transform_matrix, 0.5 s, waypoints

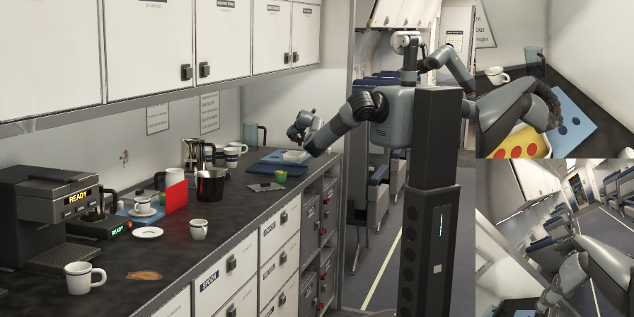R 372 -298 462, 81 43 -40, 46 -89 -2, 96, tips 17 -13 122, 29 106 123, 6 107 125, -18 107 121. L 748 26 97, 24 -59 -77, -93 -37 -1, 15, tips 17 -31 123, 25 -63 124, 6 -63 124, -14 -43 56. Base. Camera -1722 1887 664, 84 -50 -21, -51 -86 0
right matrix: 0.366 0.457 0.811 0.372 0.163 -0.889 0.427 -0.298 0.916 -0.024 -0.400 0.462; gripper: 0.096; thumb: 0.017 -0.013 0.122; index: 0.029 0.106 0.123; middle: 0.006 0.107 0.125; ring: -0.018 0.107 0.121
left matrix: 0.279 -0.929 0.244 0.748 -0.717 -0.370 -0.590 0.026 0.639 -0.011 -0.769 0.097; gripper: 0.015; thumb: 0.017 -0.031 0.123; index: 0.025 -0.063 0.124; middle: 0.006 -0.063 0.124; ring: -0.014 -0.043 0.056
base: 0.000 0.000 0.000

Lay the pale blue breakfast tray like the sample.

right matrix: 0.365 0.458 0.810 0.371 0.163 -0.889 0.429 -0.298 0.916 -0.024 -0.400 0.463
left matrix: 0.220 -0.955 0.199 0.775 -0.734 -0.296 -0.612 -0.011 0.643 -0.012 -0.766 0.064; gripper: 0.001; thumb: 0.018 -0.042 0.120; index: 0.024 -0.057 0.122; middle: 0.006 -0.058 0.122; ring: -0.013 -0.042 0.057
